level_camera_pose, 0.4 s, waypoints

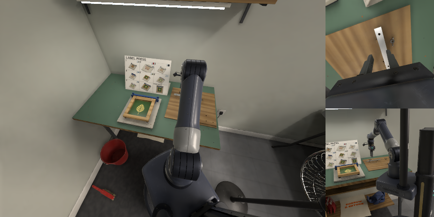R 169 644 698, -1 100 0, 24 0 97, 40. Base. Camera 729, 0 79 62, 100 0 0
R542661425499600500524500597040 B500500500

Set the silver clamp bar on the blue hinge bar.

R547669426500600500524500597040
